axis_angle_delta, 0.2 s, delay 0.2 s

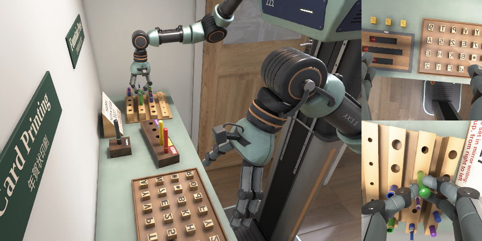R 451 -469 119, 9 3 -100, 99 11 9, 2, tips 0 -11 144, 12 9 146, -12 9 146. L 401 266 268, 37 0 -93, 0 -100 0, 126, tips 0 75 145, 12 -74 147, -12 -74 147. Base. Camera 567 527 625, -25 -79 -56, -95 30 0

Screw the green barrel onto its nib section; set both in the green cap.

right position: 0.0 0.3 -0.5; rotation: 0.00 0.00 -1.00 53.0; gripper: 0.0; thumb: 0.0 1.7 -0.8; index: 0.0 -1.4 -0.7; middle: 0.0 -1.3 -0.6
left position: 0.1 0.0 0.0
base: 0.0 0.0 0.0
